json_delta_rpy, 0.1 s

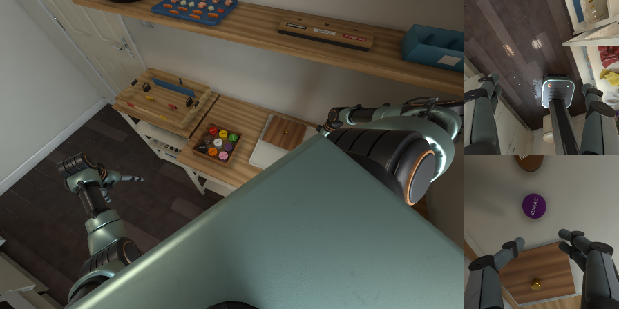R 215 -684 949, 0 1 -100, -25 97 1, 54, tips 0 -36 145, 12 35 146, -12 35 146. L 544 236 1007, 0 0 -100, 0 -100 0, 126, tips 0 75 145, 12 -74 147, -12 -74 147. Base. Camera 105 -41 1684, 39 -28 -88, -58 -82 0

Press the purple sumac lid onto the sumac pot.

{"base": {"forward": -1.7, "left": -0.7, "turn_left": -1.4}}
